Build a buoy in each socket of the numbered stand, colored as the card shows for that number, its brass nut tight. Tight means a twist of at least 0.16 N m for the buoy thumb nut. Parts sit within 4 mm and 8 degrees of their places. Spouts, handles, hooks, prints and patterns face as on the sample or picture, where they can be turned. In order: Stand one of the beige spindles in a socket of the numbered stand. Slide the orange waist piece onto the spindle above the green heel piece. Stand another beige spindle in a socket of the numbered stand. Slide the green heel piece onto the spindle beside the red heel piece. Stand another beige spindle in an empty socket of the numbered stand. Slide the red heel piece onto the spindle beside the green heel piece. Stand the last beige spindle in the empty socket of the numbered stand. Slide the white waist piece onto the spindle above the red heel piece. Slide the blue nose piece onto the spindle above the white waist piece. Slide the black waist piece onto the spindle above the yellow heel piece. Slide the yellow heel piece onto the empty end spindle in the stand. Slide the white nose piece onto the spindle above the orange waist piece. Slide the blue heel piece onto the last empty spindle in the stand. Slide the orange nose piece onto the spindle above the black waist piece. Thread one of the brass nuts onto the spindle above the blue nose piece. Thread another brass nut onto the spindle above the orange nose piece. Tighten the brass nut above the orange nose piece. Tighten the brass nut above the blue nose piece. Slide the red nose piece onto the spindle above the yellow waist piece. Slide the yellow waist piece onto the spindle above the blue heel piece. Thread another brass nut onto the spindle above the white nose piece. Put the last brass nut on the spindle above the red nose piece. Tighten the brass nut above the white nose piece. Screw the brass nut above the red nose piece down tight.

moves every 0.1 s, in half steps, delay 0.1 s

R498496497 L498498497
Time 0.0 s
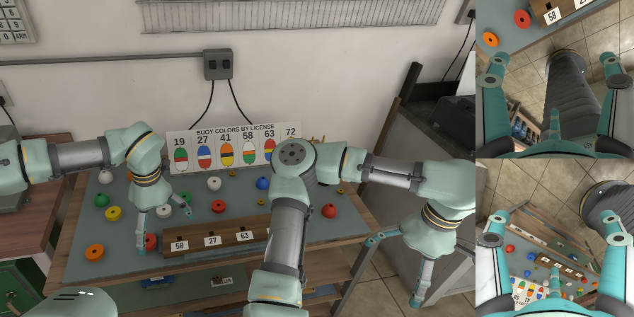C539 R596640338500600500404500471142t500418647i571541647m429541647e533595365 L456645368500600500596500530142t500582647i571459647m429459647e399579326

B501498501
B502492504
B504483509
B506473514
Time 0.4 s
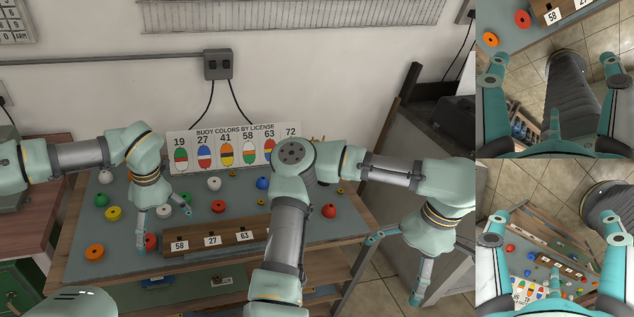C539 R596639340500600500405500470142t500418647i571541647m429541647e534595366 L455645369500600500595500530142t500582647i571459647m429459647e400579326

B509464518
B511457522
L504498499 B512451525
B513445528
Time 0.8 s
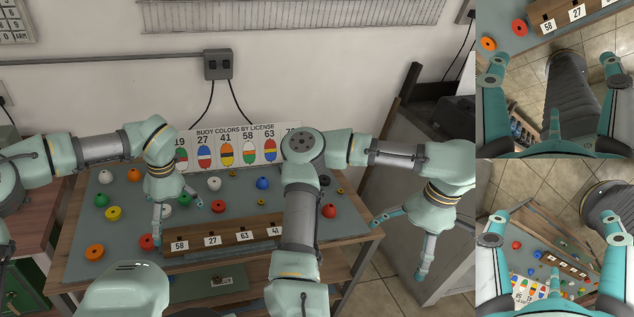C539 R605640355500600500406500465142t500418647i571541647m429541647e540595376 L463645376500600500594500535142t500582647i571459647m429459647e408579330

B515441531
B516438533
B517436533
B517435533
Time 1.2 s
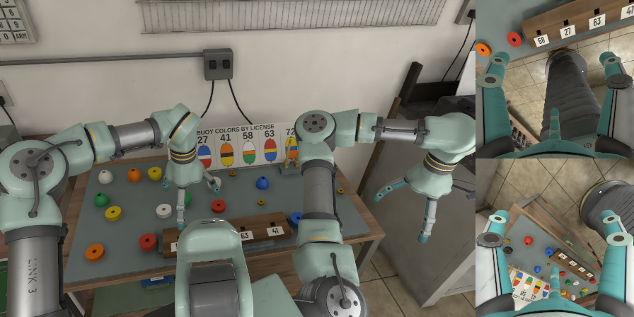C539 R617640379500600499410500457142t500418647i571541647m429541647e550595395 L474645388500600500590500543142t500582647i571459647m429459647e422579337

B517435533
B516437533
B515441531
B514446528
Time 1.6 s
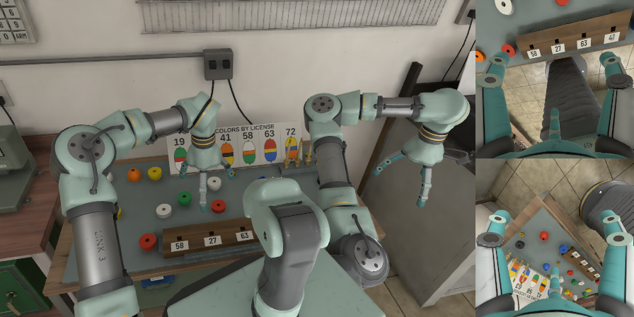C539 R627640407500600499414500449142t500418647i571541647m429541647e559595416 L484645403500600500586500551142t500582647i571459647m429459647e437579347

R497496495 B512451525
B510457522
B508465518
B507474514
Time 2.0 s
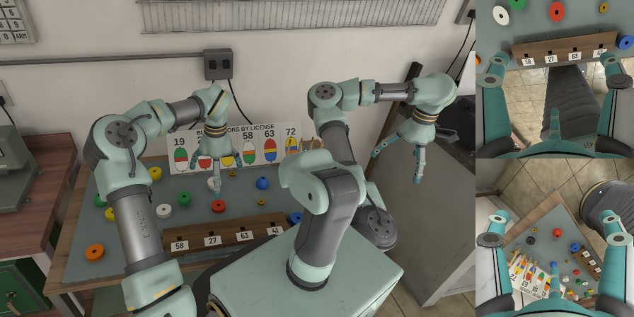C539 R633640428500600499418500443142t500418647i571541647m429541647e564595433 L490645414500600500582500557142t500582647i571459647m429459647e448579356

B505483509
B502492505
hold
hold
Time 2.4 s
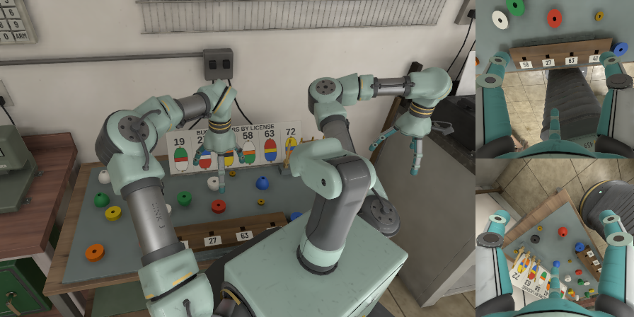C539 R634640436500600499419500441142t500418647i571541647m429541647e566595440 L492645418500600500581500559142t500582647i571459647m429459647e452578359

hold
hold
hold
hold
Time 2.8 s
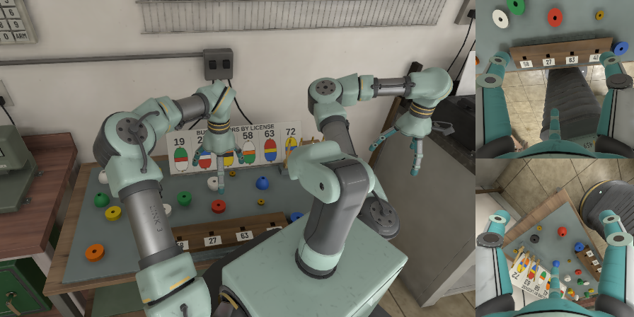C539 R634640435500600499419500441142t500418647i571541647m429541647e566595440 L492645417500600500581500559142t500582647i571459647m429459647e452579359

hold
hold
hold
hold
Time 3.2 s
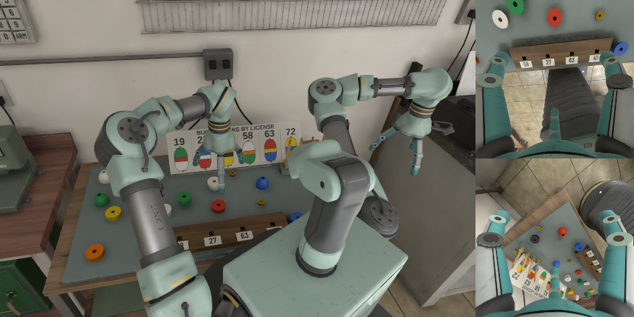C539 R634640435500600499419500441142t500418647i571541647m429541647e566595440 L492645417500600500581500559142t500582647i571459647m429459647e452579359

hold
hold
R500496493497502500500
R498492487494508499500
R500488478487514499500
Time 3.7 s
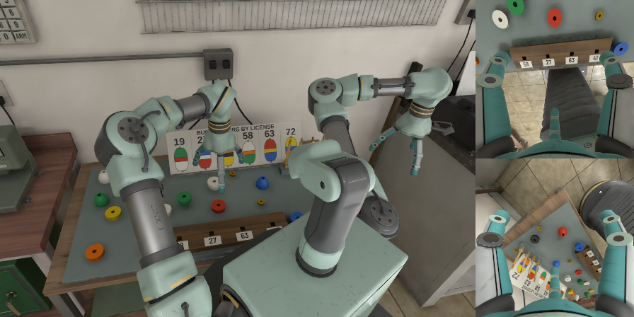C539 R634640435500600499419500442142t500418647i571541647m429541647e566595440 L492645418500600500581500559142t500582647i571459647m429459647e452579359

R498484470483522500500
R500480461474530498500
R498474452469538495500
R498464445464544491500
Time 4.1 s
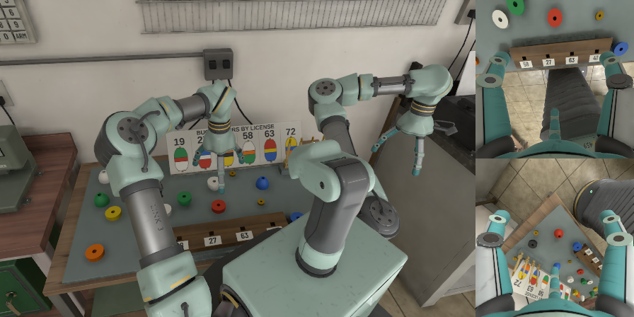C539 R634638430500599489412495452142t500418647i571541647m429541647e567596441 L492645418500600500581500559142t500582647i571459647m429459647e452579359

R495456437459552487500
R493446434454558483500
R492436432450564477500
R488424433446568467500e506516505
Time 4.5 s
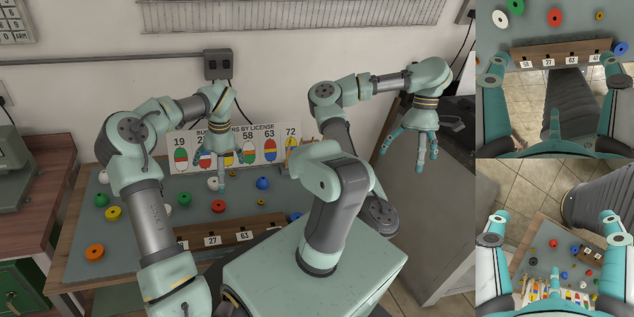C539 R633631420500594466402494482142t500418647i571541647m429541647e568598442 L492645418500600500581500559142t500582647i571459647m429459647e452579359

R483414437443572460500e506516505
R476404441441574451500e503516505
R471396447441574444500e507520507
R465390454439574437500e509520506
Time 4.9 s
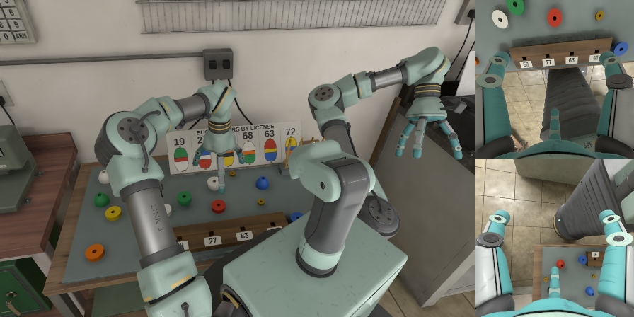C539 R631616408499577436405519524142t500418647i571541647m429541647e569601443 L492645418500600500581500559142t500582647i571459647m429459647e452579359

R459388465438572431500e509520506
R452388477437568427500e508518504
R446388489438562421500e506518505
R442394497440558420500e505516504
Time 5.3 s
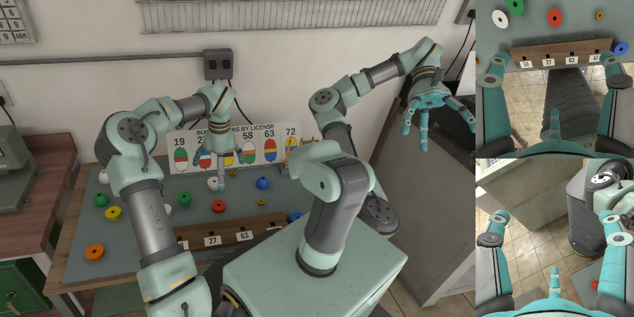C539 R624596401492550414439566544142t500418647i571541647m429541647e571604444 L492645418500600500581500559142t500582647i571459647m429459647e452579359

R439400506440552420500e509520506
R440410515442546424500e508518504
R440420522444540427500e508518504
R442430526448534432500e508516504
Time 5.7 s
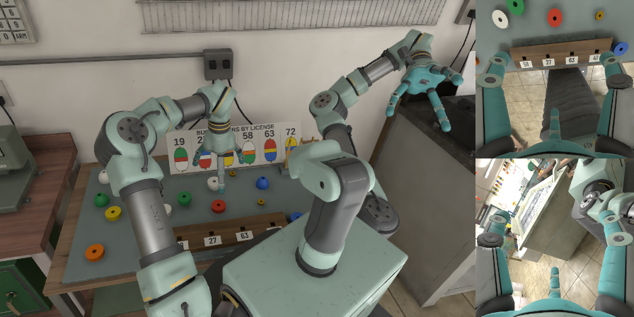C539 R613577402479523405494597525142t500418647i571541647m429541647e573607444 L492645418500600500581500559142t500582647i571459647m429459647e452578359

R445440526452530438500e507518503
R451450524458524446500e507518503
R459462521465520454500e509516503
R465470517472514463500e511514505
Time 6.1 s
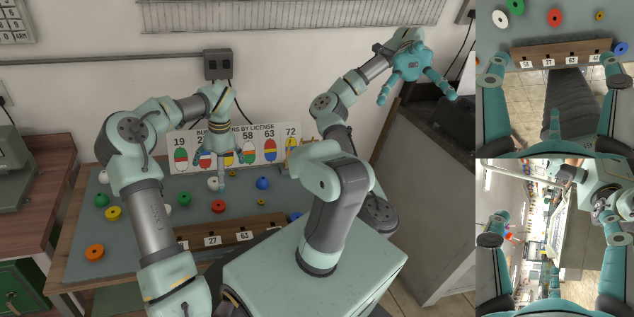C539 R602566408467505406535593493142t500418647i571541647m429541647e573608445 L492645418500600500581500559142t500582647i571459647m429459647e452579359

R475478513479510473500e504514502
R485486506487506485500
R493492500493504493500
hold
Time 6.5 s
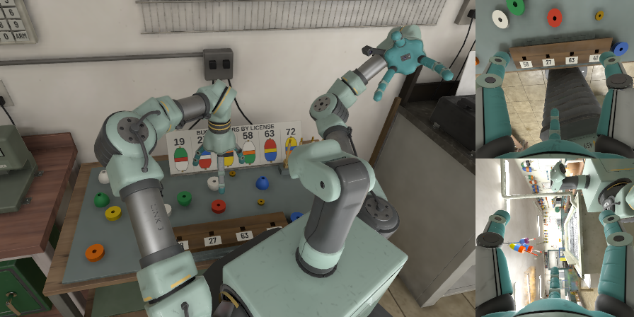C539 R597561412461498408551583476142t500418647i571541647m429541647e574610445 L492645418500600500581500559142t500582647i571459647m429459647e452579359

hold
hold
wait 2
R499496491
R499496488
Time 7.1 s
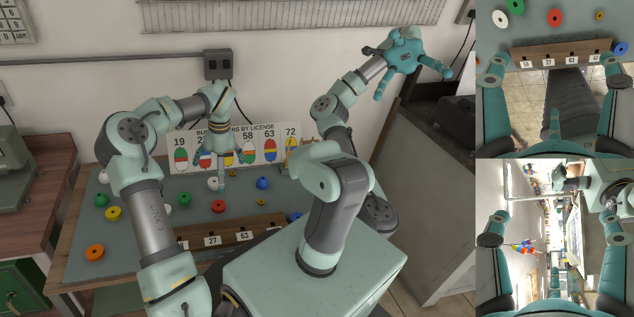C539 R597561412460497408552582475142t500418647i571541647m429541647e574610445 L492645418500600500581500559142t500582647i571459647m429459647e452579359

hold
hold
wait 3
R495496493500502497500
R490492490500504493500
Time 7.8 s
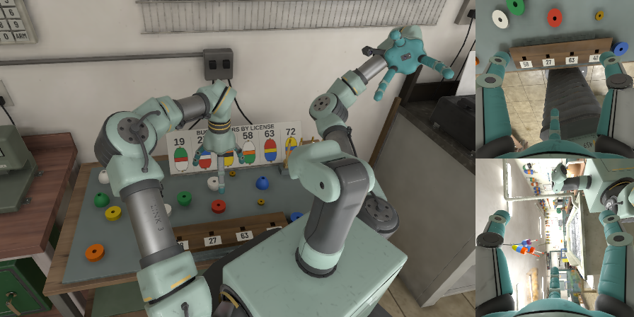C539 R597561411460497408552582475142t500418647i571541647m429541647e573609445 L492645418500600500581500559142t500582647i571459647m429459647e452579359

R485488486499508488500
R480484482499512484500
R474482479498518480500
R465480478498522472500
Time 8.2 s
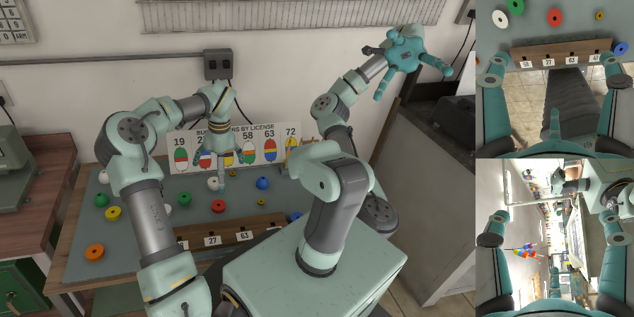C539 R595560410456500410555579472142t500418647i571541647m429541647e575608445 L492645418500600500581500559142t500582647i571459647m429459647e452579359

R457480476496526466500
R450480477494530463500
R442482477493534459500
R436486481492538457500
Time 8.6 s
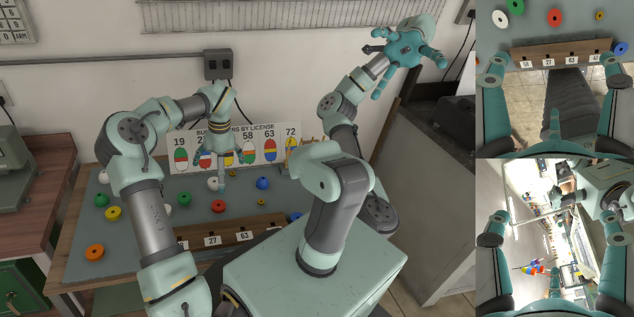C539 R587557407444507418565566462142t500418647i571541647m429541647e579607444 L492645418500600500581500559142t500582647i571459647m429459647e452579359

R430494488490544454500
R426500495488548452500e553502495
R423508505486552449500e563500493
R421518513485554447500e562502491
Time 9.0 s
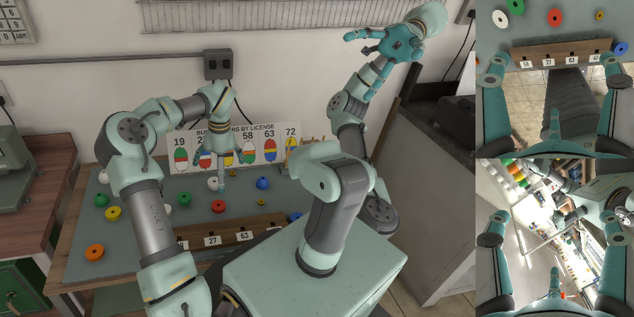C539 R575556406429521433568544441142t500418647i571541647m429541647e587605444 L492645417500600500581500559142t500582647i571459647m429459647e452579359

R426530523483556448500e561502489
R428540533483560448500e560504488
R435550543482562449500e561504487
R442562550481564448500e560504485
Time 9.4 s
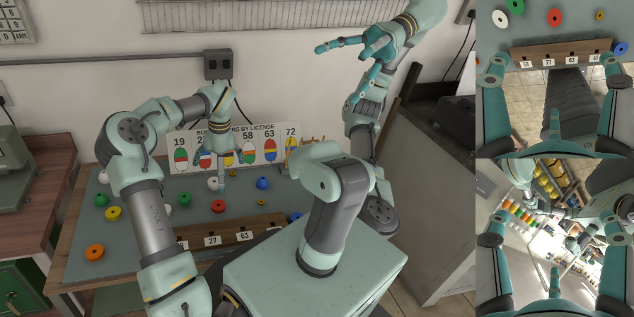C539 R559563412420544460550513415142t500418647i571541647m429541647e600605441 L492645418500600500581500559142t500582647i571459647m429459647e452579359

R452572558479566449500e559506483
R464582564480566450500e558508482
R479590568481566452500e561512479
R492598569482566454500e560510478
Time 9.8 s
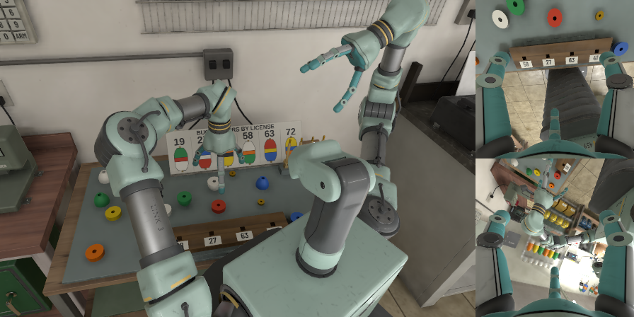C539 R552575422425563482518493402142t500418647i571541647m429541647e608605439 L492645417500600500581500559142t500582647i571459647m429459647e452579359

R506604569481564455500e562516477
R517608566482562457500e554514477
R528608561481560459500e550516477
R538610554484558460500e549516476
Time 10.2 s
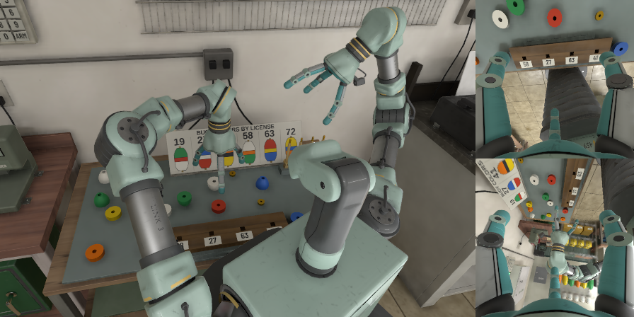C539 R552594435442582500475482405142t500418647i571541647m429541647e618608435 L492645418500600500581500559142t500582647i571459647m429459647e452579359

R545608547484554463500e549522476
R551606538485550464500e546520475
R555602530486546466500e542520476
R556596522487542468500e536518478
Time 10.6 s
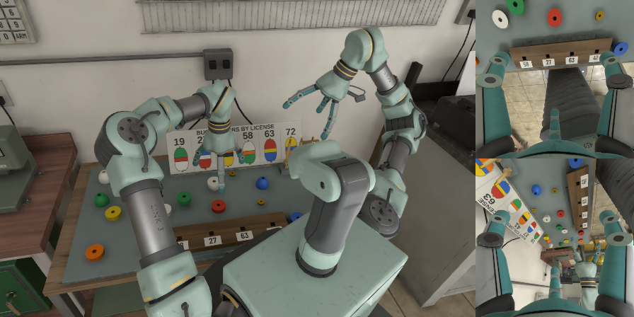C539 R561615445465593507441483421142t500418647i571541647m429541647e627611430 L492645418500600500581500559142t500582647i571459647m429459647e452579359

R556590514488538472500e536522478
R553582509489534474500e532522480
R549574505491530477500e528518481
R546566500491524480500e523518484
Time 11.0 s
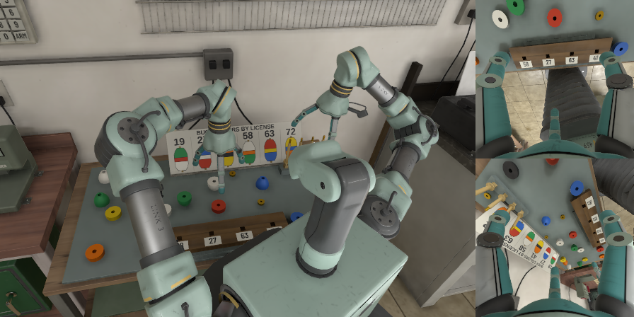C539 R571632449484599505421490440142t500418647i571541647m429541647e634615426 L492645418500600500581500559142t500582647i571459647m429459647e452579359

R539556497493520483500e520512483
R533544494492518486500e516514489
R527534493496514488500e512508489
R520524493497510492500
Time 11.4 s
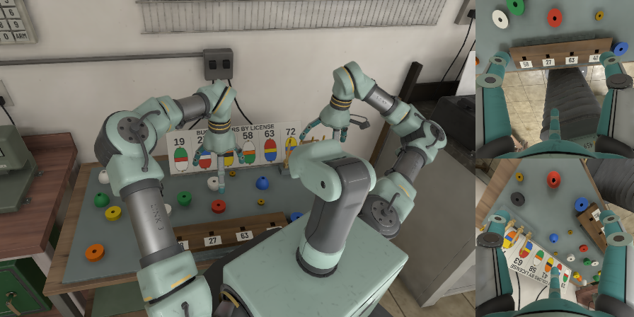C539 R579644449496600502412497452142t500418647i571541647m429541647e638617423 L492645418500600500581500559142t500582647i571459647m429459647e452579359

R513514494498506494500
R505506497
R500500497
hold
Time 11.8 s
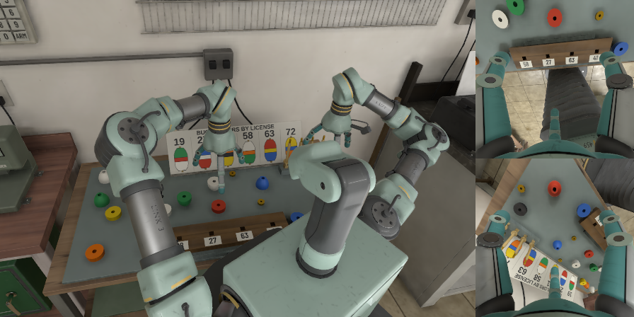C539 R582647448500600500410500456142t500418647i571541647m429541647e640619422 L492645418500600500581500559142t500582647i571459647m429459647e452579359

hold
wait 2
R500494497
hold
hold
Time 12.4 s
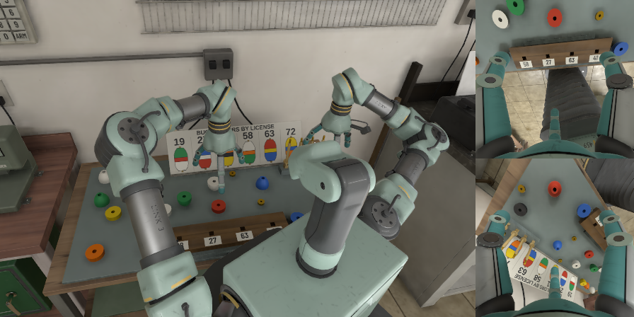C539 R582647449500600500410500456142t500418647i571541647m429541647e640619422 L492645418500600500581500559142t500582647i571459647m429459647e452579359

R499496498
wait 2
R502500503t500502500i498499500m502499500 L482508491t500497500i498501500m502501500
R504502509t500511500i491495500m509495500 L458520485t500489500i490506500m510506500
R505504518t500512500i490494500m510494500 L426536478t500488500i490506500m510506500
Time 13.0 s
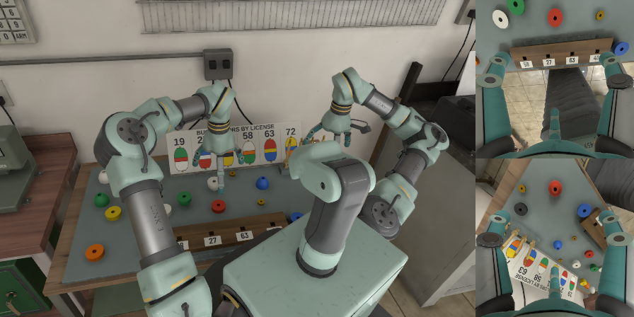C539 R583647449500600500410500456142t500420647i569540647m431540647e639618422 L491646417500600500581500559142t500580647i570460647m430460647e452579359

R506504523t500510500i491495500m509495500 L406546473t500490500i490505500m510505500
R506506530t500507499i491495499m509495499 L391554469t500493500i491505500m509505500
R510508535t500506500i491495500m509495500 L388558468t500494500i490506500m510506500
R511510541t500505500i491494500m509495500 L387560467t500495500i491506500m509506500
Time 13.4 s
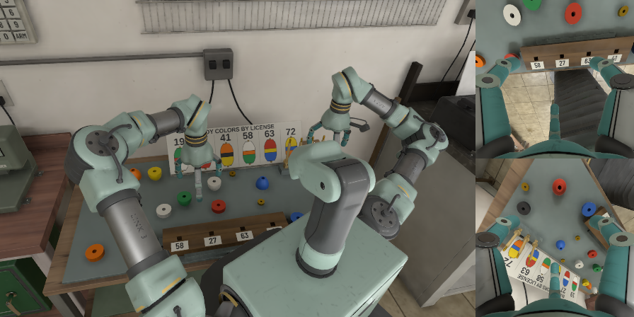C539 R584649454500600500410500456115t500433647i556533647m444533647e639619422 L474654413500600500581500559115t500567647i556467647m444467647e440583354

R515512546t500506500i490494500m510494500 L388558468t500494500i491506500m509506500
R514514549t500507500i490494500m510494500 L387558467t500493500i490506500m510506500
R514514549t500508500i490494500m510494500 L387558467t500492500i490505500m510505500
R514512549t500508500i490494500m510494500 L385558468t500492500i490505500m510505500
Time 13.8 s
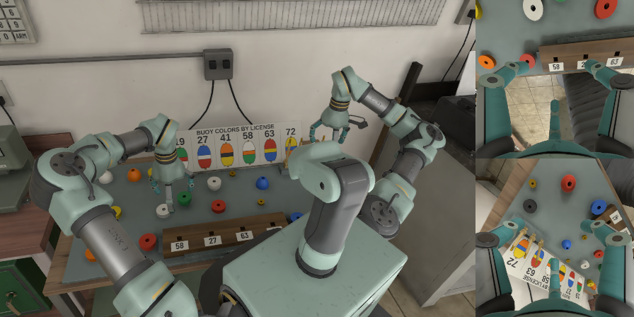C539 R586652463500600500410500456092t500441647i545526647m455526647e638619423 L454665407500600500581500559092t500559647i545475647m455475647e427590346

R514512549t500508500i490494500m510494500 L386558470t500492500i496502500m504502500
R513512550t500508500i489494500m510494500 L386558470t500492500i496503500m504503500
R513514550t500509500i489494500m511494500 L388560468t500491500
R513514550t500512500i489494500m511494500 L387558467t500497500i493504499m507504499
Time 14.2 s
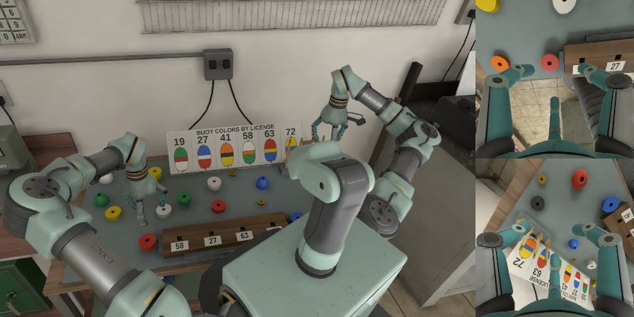C539 R589655472500600499410500456067t500451647i533519647m467519647e636619425 L434676402500600500581500559075t500549647i538478647m462478647e417597337

R514514549t500512500i489494500m511494500 L387558467t500486497i479512494m521512494
R514512549t500512500i490494500m510494500 L387558467t500497499i497501499m503501499
R514512549t500512500i495497500m505497500 L388560468t500499500i506497501m494496501
R514512549t500513500i496498500m504498500 L389558470
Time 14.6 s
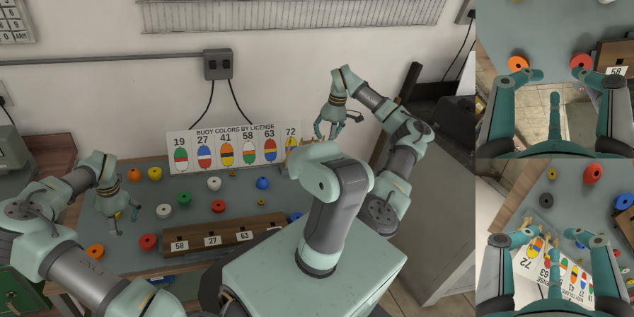C539 R591658482500600499410500456039t500466647i521512647m479512647e633619428 L413687397500600500581500559052t500539646i527484645m473484645e410605330

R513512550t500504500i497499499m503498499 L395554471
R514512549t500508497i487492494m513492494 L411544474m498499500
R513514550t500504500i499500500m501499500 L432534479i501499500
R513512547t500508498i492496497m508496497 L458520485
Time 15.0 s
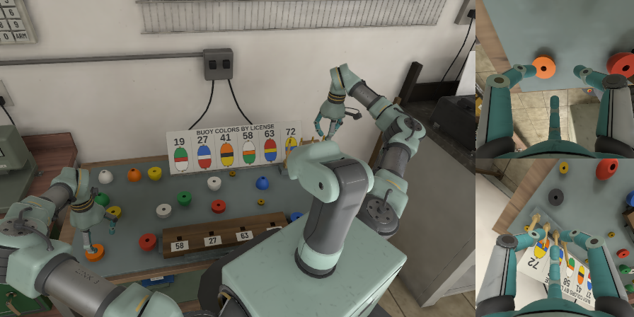C539 R593661491500600499410500456020t500476646i513508644m487508644e628619431 L395697392500600500581500559067t500542646i536480647m464479647e407613327

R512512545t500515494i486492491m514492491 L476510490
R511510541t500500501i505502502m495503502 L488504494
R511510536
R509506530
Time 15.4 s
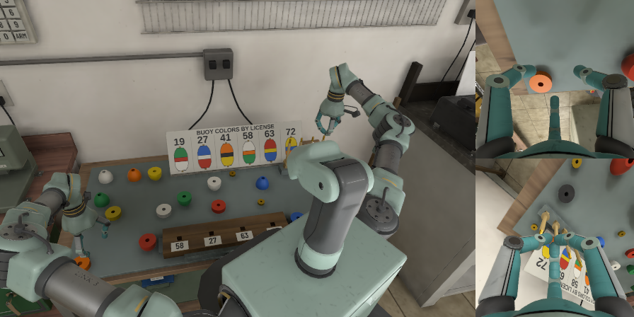C539 R596664500500600499410500456016t500482645i513507645m487507645e621618436 L391699391500600500581500559068t500542646i536479647m464479646e406616326

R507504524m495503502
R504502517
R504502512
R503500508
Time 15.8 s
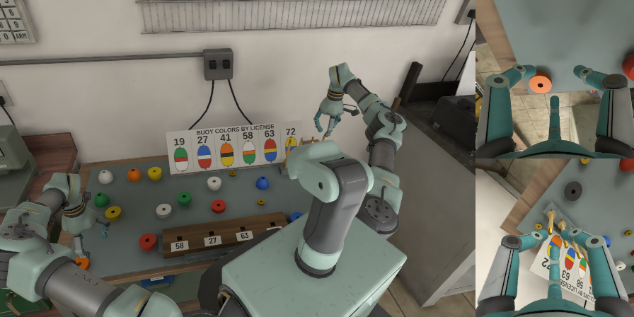C539 R597665504500600500410500456025t500479647i518510647m482510647e617618437 L391699391500600500581500559068t500542646i536479647m464479646e406616326

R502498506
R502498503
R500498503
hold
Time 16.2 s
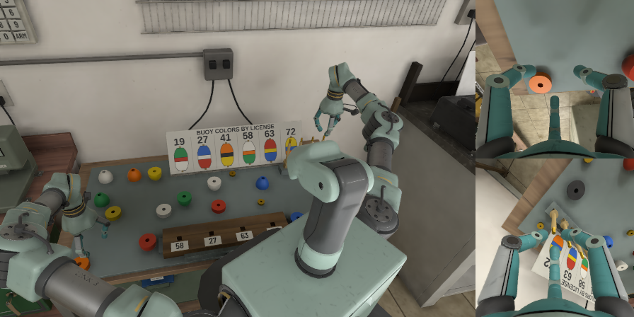C539 R598665506500600500410500456025t500479647i518510647m482510647e615618438 L391699391500600500581500559068t500542646i536479647m464479646e406616326

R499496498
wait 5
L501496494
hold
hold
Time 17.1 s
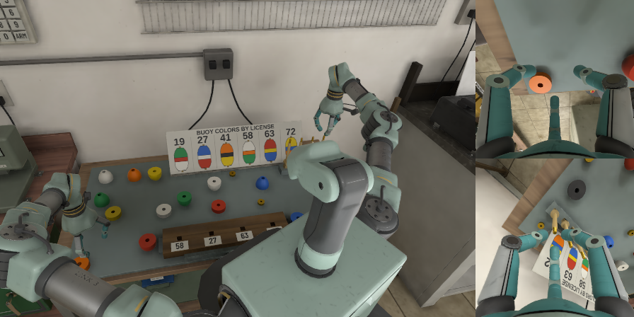C539 R597665506500600500410500456025t500479647i518510647m482510647e614618439 L391699391500600500581500559068t500542646i536479647m464479646e406616326

hold
hold
R499512496 L491498484
R499530496 L482498471
R499552496 L471498455
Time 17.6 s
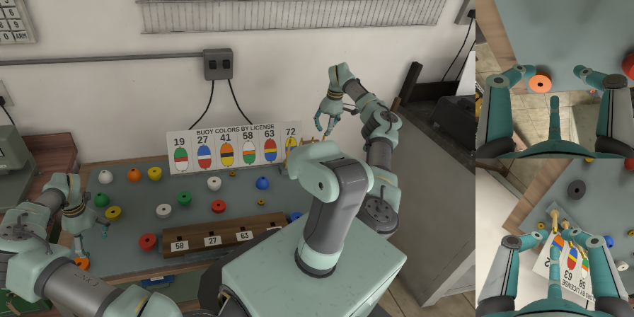C539 R597666506500600500410500456025t500479647i518510647m482510647e614618438 L390699390500600500581500559068t500542646i536479647m464479646e406616325

R500562497 L466498448
R500562497 L468498451
R500554497 L475498461
R499540496 L484496474
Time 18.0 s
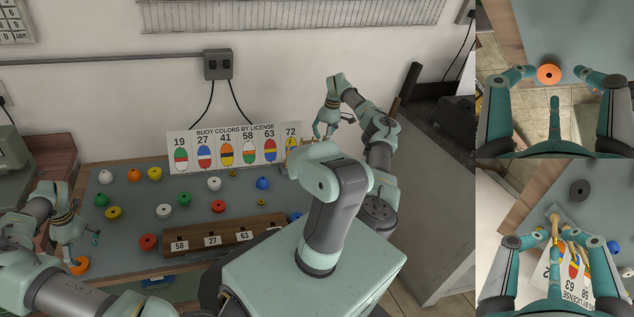C539 R598677506500600500410500456025t500479647i518510647m482510647e616624438 L385699382500600500581500559068t500542646i536479647m464479646e403616318

R500526497t500505500i496498500m504498500 L490496482
R500512497i495498500m509495500 L496496491
R500502497501498502500t500505500i495497500m505497500
Rt500505500i495497500m505497500
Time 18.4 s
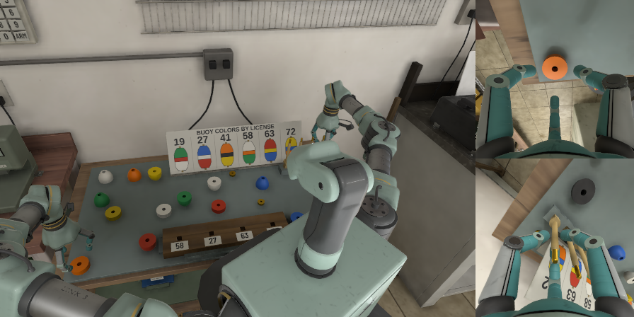C539 R598683506500600500410500456019t500483647i516509647m485509647e616627438 L383699379500600500581500559068t500542646i536479647m464479646e403616315

Rt500505500i495497500m503498500
Rt500508496i489494494m511494494
Rt500516491i480489486m521488486
Rm521488486
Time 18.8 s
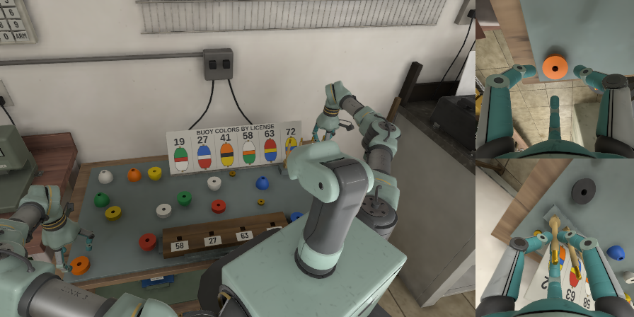C539 R598683506500600500410500455008t500488647i511506647m490506647e617627438 L383699379500600500581500559068t500542646i536479647m464479646e403616315

R499492496i481489487
R499472496t500516490i479488485m522487484
R498446494t500517490
R492414489
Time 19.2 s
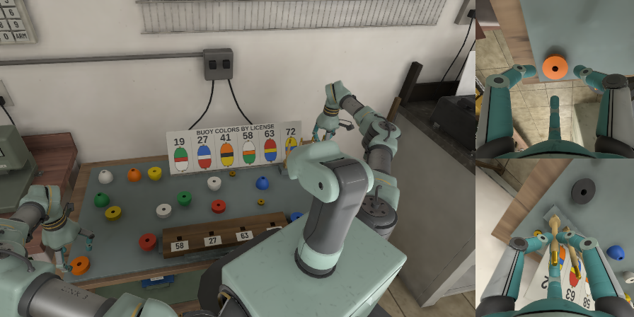C539 R598682506500600500410500455006t500489646i510505646m491505646e617627438 L383699379500600500581500559068t500542646i536479647m464479646e403616315

R484396477i478488484m523487483
R466402448
R448422419
R434452398
